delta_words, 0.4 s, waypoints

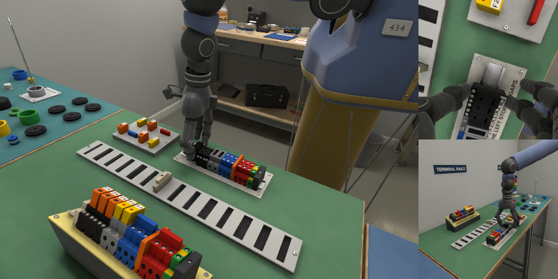R -19 373 517, -1 100 -1, 29 1 96, 61, tips 0 -37 177, 15 58 178, -15 34 178. Camera 418, 3 56 83, 100 -5 0

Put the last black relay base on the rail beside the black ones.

R right 2 down 6 near 2 tipaway 0 close 15t500510498i500501500m500483495
